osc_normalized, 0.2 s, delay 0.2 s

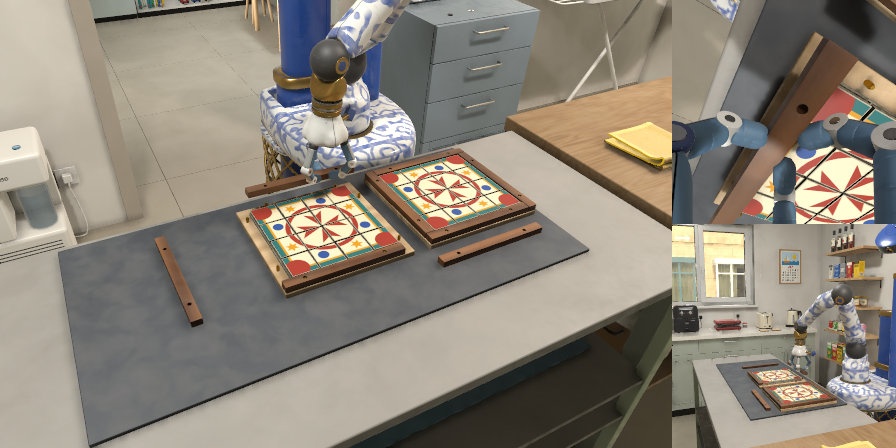R 306 -177 61, 0 -6 -100, 100 -1 0, 25, tips 0 -22 132, 17 10 132, -17 10 132. Base. Camera 1179 -601 680, -70 37 -61, 46 89 1

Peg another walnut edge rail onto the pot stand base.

[0.004, -0.003, -0.034, 0.012, -0.028, -0.011, 0.86, 0.000, 0.000, 0.000, 0.000, 0.000, 0.000, 0.000, 0.000, 0.000, 0.000, 0.000, 0.000]
